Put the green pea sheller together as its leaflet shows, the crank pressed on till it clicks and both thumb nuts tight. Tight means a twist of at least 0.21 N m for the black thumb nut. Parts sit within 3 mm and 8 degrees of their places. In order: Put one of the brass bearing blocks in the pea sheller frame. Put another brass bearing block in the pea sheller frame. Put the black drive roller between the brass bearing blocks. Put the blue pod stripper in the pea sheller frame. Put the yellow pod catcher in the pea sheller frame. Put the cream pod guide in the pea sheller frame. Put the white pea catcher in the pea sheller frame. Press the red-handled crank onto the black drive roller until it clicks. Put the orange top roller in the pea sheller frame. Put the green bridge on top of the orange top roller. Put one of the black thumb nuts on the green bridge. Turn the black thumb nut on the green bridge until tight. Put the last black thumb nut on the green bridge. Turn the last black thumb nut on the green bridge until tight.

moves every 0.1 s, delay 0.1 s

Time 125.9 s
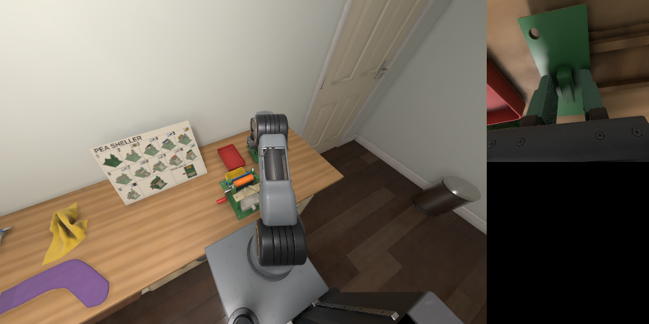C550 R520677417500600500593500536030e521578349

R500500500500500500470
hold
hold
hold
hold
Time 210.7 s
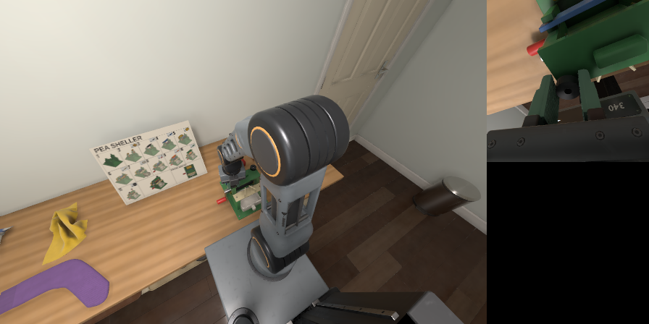C550 R490645340500600500597500524027e517533289

R501500500500511500500
R501500500500532500500
R501500500500547500500
R500500500500552500500
R500500500500553500500
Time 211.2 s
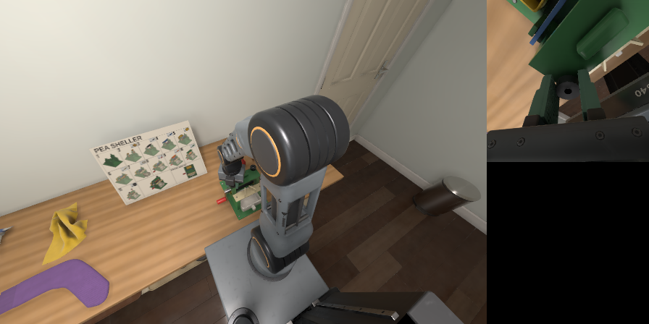C550 R490645340500600500597500475026e517533289

R500500500500552500500
R500500500500551500500
R499500500500553500500
R499500500500552500500
R499500501500552501500
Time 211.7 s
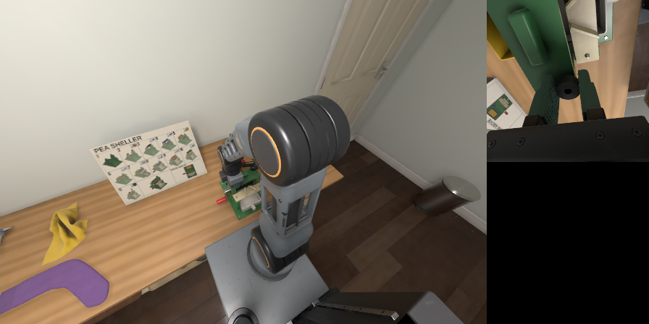C550 R490645339500600500534500406026e517533289

R499499501500553501500
R499499501500552501500
R499499502500552501500
R499499502500552501500
R499499502500553501500
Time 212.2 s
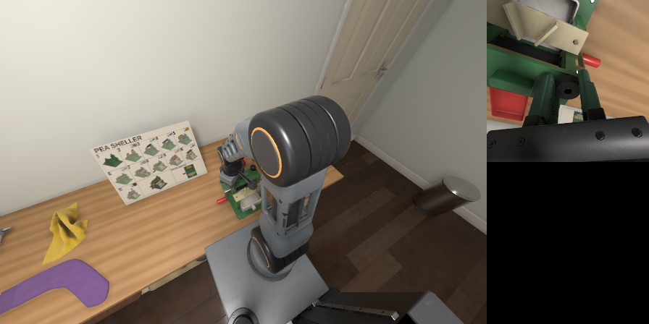C550 R491645339500600500441500419026e517533289

R499499503500553501500
R499499503500552501500
R500499503500552501500
R500499503500552501500
R500499503500552501500
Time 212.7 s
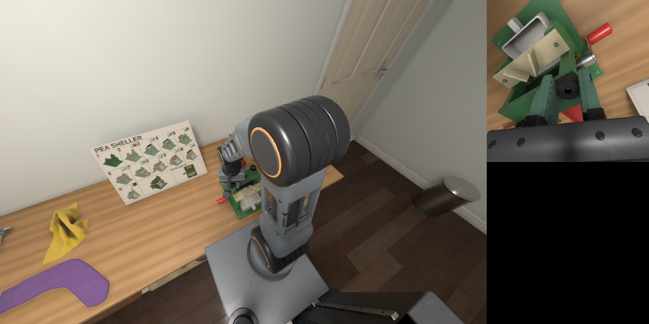C550 R491645339500600500400500503026e517533289

R500499503501552501500
R501499503501551500500
R501499503501552500500
R501499503501553500500
R502499503501552500500
